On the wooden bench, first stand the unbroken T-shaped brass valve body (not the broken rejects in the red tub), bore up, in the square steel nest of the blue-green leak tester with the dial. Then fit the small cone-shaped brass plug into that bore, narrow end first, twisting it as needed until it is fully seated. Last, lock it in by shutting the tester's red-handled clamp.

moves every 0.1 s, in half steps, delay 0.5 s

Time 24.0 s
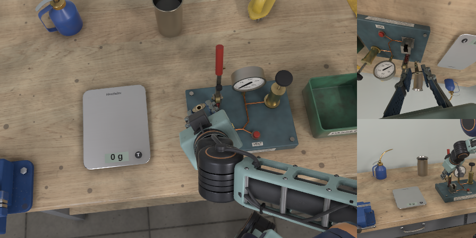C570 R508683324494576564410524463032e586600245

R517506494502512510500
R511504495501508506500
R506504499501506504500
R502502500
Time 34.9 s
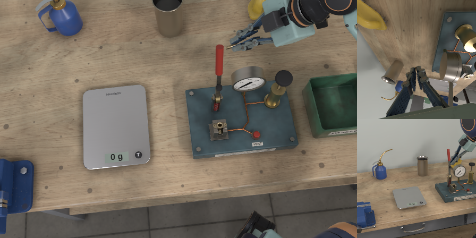C570 R531682367450585518530536412005e619663296

R499470443519478477500e506466474
R497476437517478477500e506470474
R494484433517476477500e507474476
R492492434517476477500e505476478
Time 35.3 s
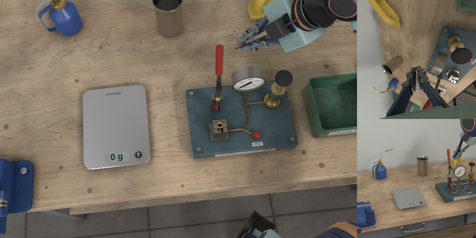C570 R534670359461588526549544425005e619652291

R488500435517476477500e504478481
R484508434517476477500e500480484
R483514436517476477500e499482486
R483520438517476475500e495484489
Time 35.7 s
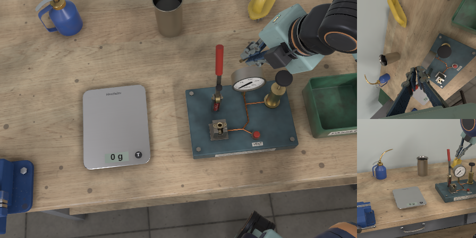C570 R533664346472589535568544442005e620644286

R482526441515476476500e492484494
R480530443515476476500e489482496
R479536445515476476500e485482497
R477540446515476476500e479480499
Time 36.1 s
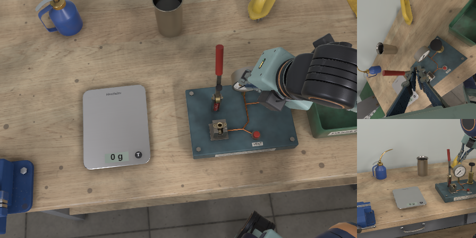C570 R531664332480588543584538461005e622640281

R477542448515476478500e476478502
R479542456515478478500e472476505
R483538465512482481500
R485534471508484484500
